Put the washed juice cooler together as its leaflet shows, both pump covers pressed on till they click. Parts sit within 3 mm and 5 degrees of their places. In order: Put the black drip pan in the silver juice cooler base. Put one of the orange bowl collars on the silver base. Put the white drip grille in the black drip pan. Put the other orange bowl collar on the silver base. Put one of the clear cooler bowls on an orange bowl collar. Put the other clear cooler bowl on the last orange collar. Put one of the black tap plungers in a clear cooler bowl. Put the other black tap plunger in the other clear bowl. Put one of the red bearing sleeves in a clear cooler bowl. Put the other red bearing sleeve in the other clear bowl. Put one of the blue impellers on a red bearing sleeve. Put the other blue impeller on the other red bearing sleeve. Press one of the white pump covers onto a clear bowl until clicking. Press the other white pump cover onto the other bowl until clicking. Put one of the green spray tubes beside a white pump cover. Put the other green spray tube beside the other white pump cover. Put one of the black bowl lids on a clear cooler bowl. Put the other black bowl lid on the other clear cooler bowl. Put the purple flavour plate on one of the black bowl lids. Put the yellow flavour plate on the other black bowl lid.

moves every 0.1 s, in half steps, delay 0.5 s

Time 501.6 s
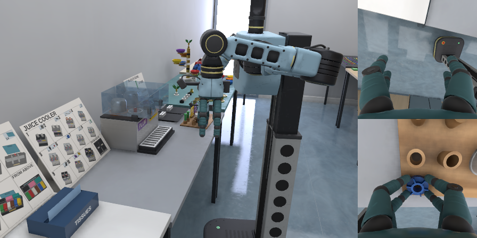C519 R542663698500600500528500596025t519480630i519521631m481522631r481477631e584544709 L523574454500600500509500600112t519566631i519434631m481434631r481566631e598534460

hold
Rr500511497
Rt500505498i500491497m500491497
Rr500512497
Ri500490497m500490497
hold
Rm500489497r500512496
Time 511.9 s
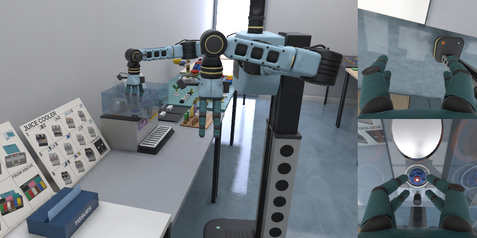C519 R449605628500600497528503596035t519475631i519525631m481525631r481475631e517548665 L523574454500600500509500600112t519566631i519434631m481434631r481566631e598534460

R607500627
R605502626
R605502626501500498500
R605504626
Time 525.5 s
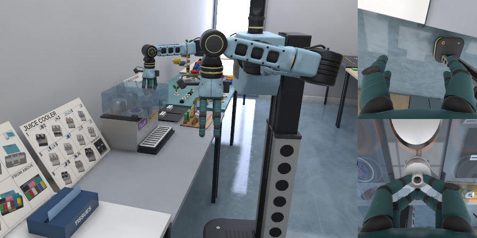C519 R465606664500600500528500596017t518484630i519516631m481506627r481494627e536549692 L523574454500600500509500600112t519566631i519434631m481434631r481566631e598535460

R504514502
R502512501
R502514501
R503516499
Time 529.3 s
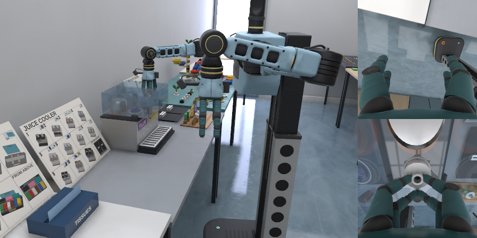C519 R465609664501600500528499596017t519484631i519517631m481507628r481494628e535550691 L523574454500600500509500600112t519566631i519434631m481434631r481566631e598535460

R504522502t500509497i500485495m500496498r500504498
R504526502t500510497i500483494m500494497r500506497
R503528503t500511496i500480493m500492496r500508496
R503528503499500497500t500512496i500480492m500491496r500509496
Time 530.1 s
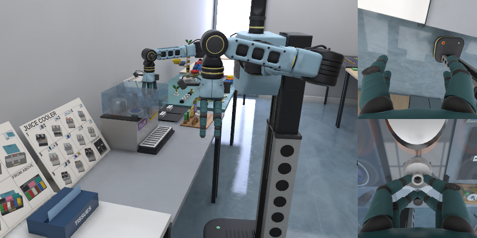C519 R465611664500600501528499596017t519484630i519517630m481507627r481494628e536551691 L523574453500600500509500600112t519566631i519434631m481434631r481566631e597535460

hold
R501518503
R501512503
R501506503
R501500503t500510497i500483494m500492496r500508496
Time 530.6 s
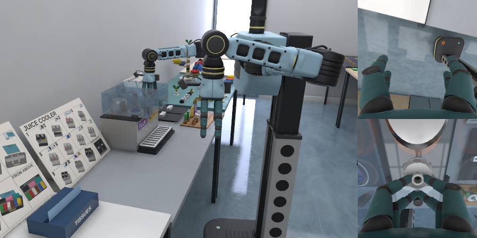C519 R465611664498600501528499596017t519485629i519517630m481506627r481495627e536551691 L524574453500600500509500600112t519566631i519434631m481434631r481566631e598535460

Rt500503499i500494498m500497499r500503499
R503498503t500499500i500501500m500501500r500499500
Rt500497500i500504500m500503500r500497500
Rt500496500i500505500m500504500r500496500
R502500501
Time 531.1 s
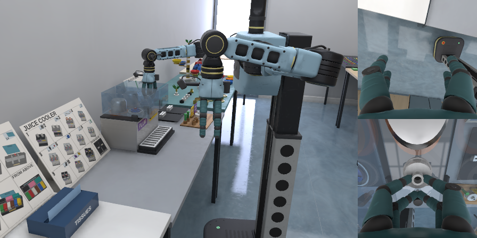C519 R465611664500600501528499596016t519485629i519517630m481506627r481495627e536551691 L523574454500600500509500600112t519566631i519434631m481434631r481566631e598535460

Ri500499500
Ri500498500m500503500r500497500
hold
R502498501
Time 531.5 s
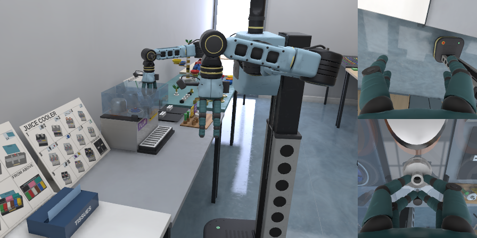C519 R465611664501600501528499596022t519482630i519519630m481508628r481492627e536551691 L523574454500600500509500600112t519566631i519434631m481434631r481566631e598535460

hold
Ri500501500m500504501r500497501
R504498502t500499501i500502501m500507502r500493502
Rt500498501m500508503r500492503
Ri500502501m500506502r500493502
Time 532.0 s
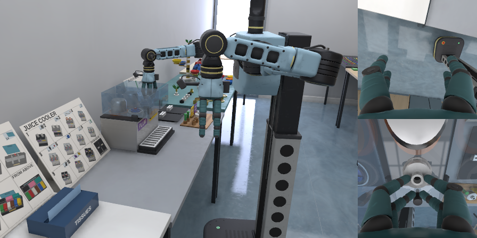C519 R465611664501600500528499596024t519480630i519520630m481512628r481488628e536551691 L523574454500600500509500600112t519566631i519434631m481434631r481566631e598535460

Rm500504502r500495502
R502496501i500501500m500503501
R502482501i500501500
R502460501t500497500i500503500m500503500r500497500
R506428505m500503500r500497500
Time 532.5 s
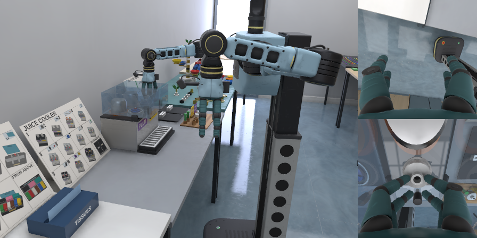C519 R465611664501600500528499596026t519479630i519521630m481517629r481484629e536551691 L523574454500600500509500600112t519566631i519434631m481434631r481566631e598535460

R515400511
R539392534
R568400558
R594432583
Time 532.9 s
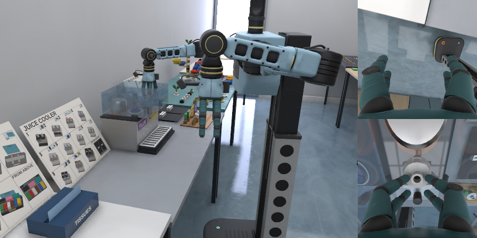C519 R465610664501600500528499596029t519478631i519522631m481522631r481478631e536550691 L523574454500600500509500600112t519566631i519434631m481434631r481566631e598535460

R610468595
R615506600
R614536597
R607564592
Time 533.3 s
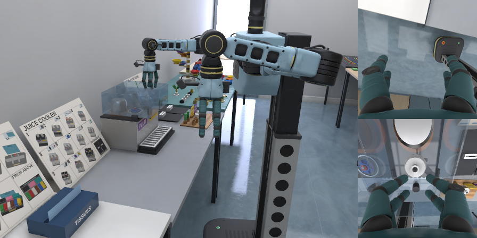C519 R467595666500600500528499596034t519475631i519525631m481525631r481475631e538545694 L523574454500600500509500600112t519566631i519434631m481434631r481566631e598535460

R602582585
R598592583
R597594580
R597596580
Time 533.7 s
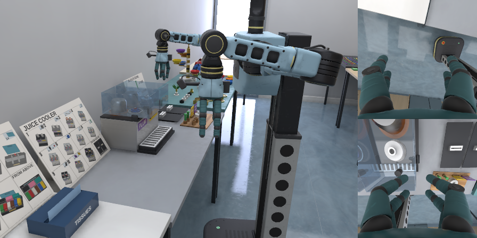C519 R484587681500600500528500596034t519475631i519525631m481525631r481475631e556542704 L523574454500600500509500600112t519566631i519434631m481434631r481566631e598535460

R595596580
R595596580
R595596580
R595596580e537494495
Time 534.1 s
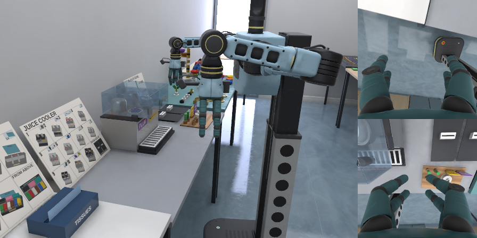C519 R501600696500600500528500596034t519475631i519525631m481525631r481475631e576541709 L523574454500600500509500600112t519566631i519434631m481434631r481566631e597535460

R594594579499500502500
R589590574
R583582569
R565564555
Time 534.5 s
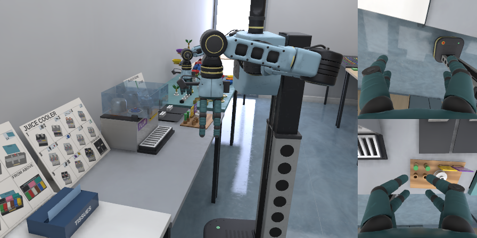C519 R518617710501600500528500596034t519475631i519525631m481525631r481475631e589537709 L523574454500600500509500600112t519566631i519434631m481434631r481566631e597535460

R546544539
R526524521
hold
R504502502
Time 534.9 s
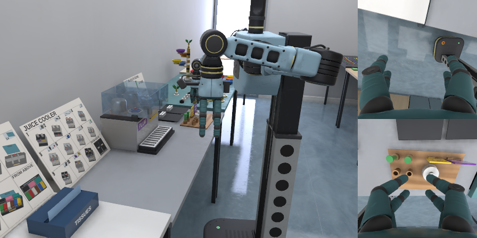C519 R534634723500600499528501596034t519475631i519525631m481525631r481475631e595536708 L523574454500600500509500600112t519566631i519434631m481434631r481566631e597535460

hold
hold
hold
hold
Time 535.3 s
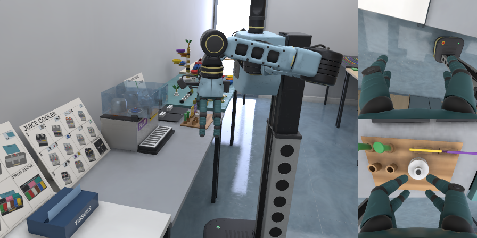C519 R543644731500600499528501596034t519475631i519525631m481525631r481475631e594537708 L523574454500600500509500600112t519566631i519434631m481434631r481566631e598535460

R499500497
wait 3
R501510498
R501522498
R501538498
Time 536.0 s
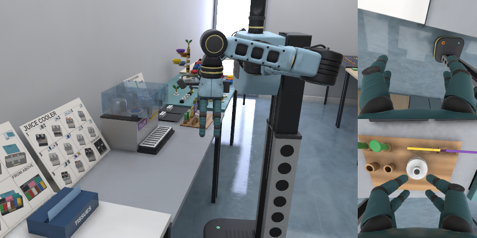C519 R543644732500600500528500596034t519475631i519525631m481525631r481475631e594537708 L523574454500600500509500600112t519566631i519434631m481434631r481566631e597535460

R500548500502500501500
R500548500
R502540501
R503524499
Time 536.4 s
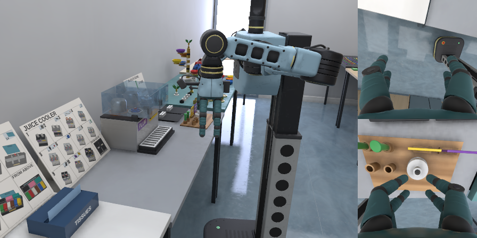C519 R543644731500600500528500596034t519475631i519525631m481525631r481475631e594537708 L523574454500600500509500600112t519566631i519434631m481434631r481566631e597535460

hold
hold
Rt500505500i500494500m500495500r500505500
Rt500510500i500490500
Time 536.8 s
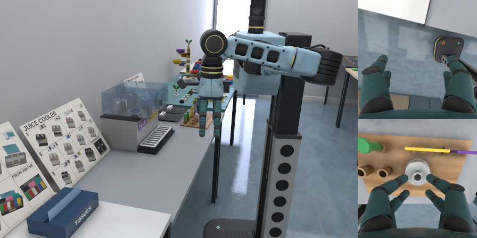C519 R543653731500600500528500596034t519475631i519525631m481525631r481475631e589540709 L523574454500600500509500600112t519566631i519434631m481434631r481566631e598535460

Rt500507500i500495500m500495500r500505500
Rt500504500i500495500m500495500r500505500
R500502500t500499500i500496500m500495500r500505500
Rt500502499i500496499m500496499r500504499
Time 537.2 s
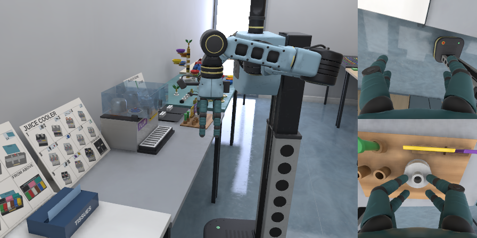C519 R543655731500600500528500596034t519475631i519525631m481525631r481475631e587542709 L523574454500600500509500600112t519566631i519434631m481434631r481566631e597535460

Rt500508497i500488496m500489496r500511496
Rt500514495i500480492m500482492r500518492
Rt500515494i500478490m500482491r500518491
Rt500515494i500478490m500488494r500512494
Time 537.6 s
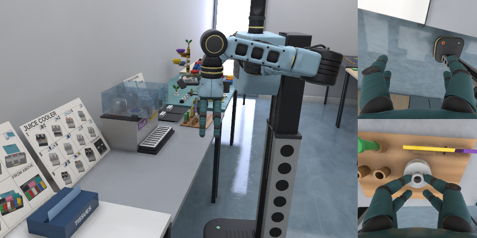C519 R543655731500600500528500596021t519482631i519519631m481519631r481482631e587541709 L523574454500600500509500600112t519566631i519434631m481434631r481566631e598535460

hold
hold
R501482498
R501458498
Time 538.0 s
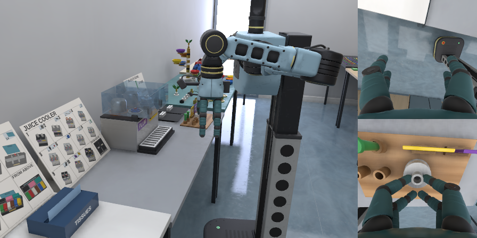C519 R543655731500600500528500596018t519483630i519517631m481506627r481494627e587542709 L523574454500600500509500600112t519566631i519434631m481434631r481566631e598535460

R499420497
R493390492
R474372470
R456370447e548474487
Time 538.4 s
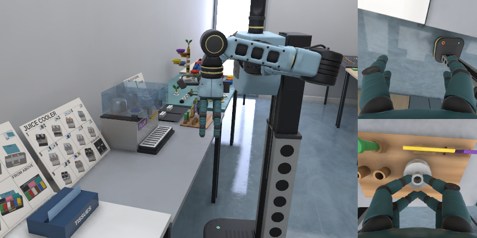C519 R543655731500600500528500596017t519484630i519517630m481506626r481494626e587542709 L523574454500600500509500600112t519566631i519434631m481434631r481566631e598535460

R436380424
R424390412
R419396405
R417398404
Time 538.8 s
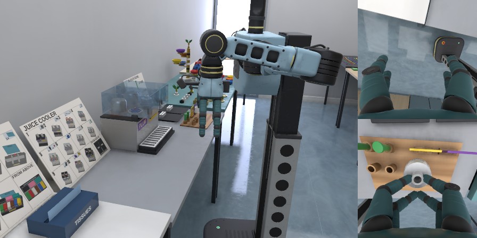C519 R542641730500600501528500596017t519484630i519517630m481506626r481494626e594536708 L523574454500600500509500600112t519566631i519434631m481434631r481566631e597535460

R418398402
R418398402
R418396402
R418398402
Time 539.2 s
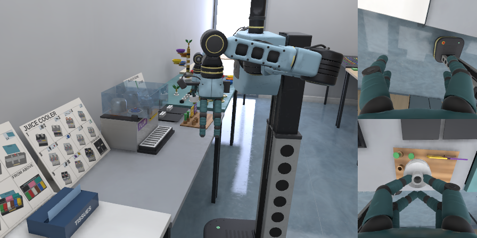C519 R532620718500600501528499596017t519484630i519517630m481506626r481494626e600533706 L523574454500600500509500600112t519566631i519434631m481434631r481566631e598534460

R418400400498500499500
R416404397
R411418392
R405438385e354516472
